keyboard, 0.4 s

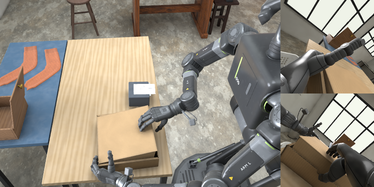R 42 988 710, -48 87 -13, -83 -50 -26, 73, tips 15 3 124, 21 91 126, 4 91 125, -12 90 121, -28 91 109. L -161 1026 586, -23 20 95, 97 0 23, 43, tips 123 -19 41, 21 -77 125, 4 -76 126, -13 -78 121, -29 -103 103. Base. Camera 1088, 0 73 69, 100 0 0

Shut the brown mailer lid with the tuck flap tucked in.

R> d3 f5 e1 l1 x1 index 1 0 0 L> middle 1 -3 -1
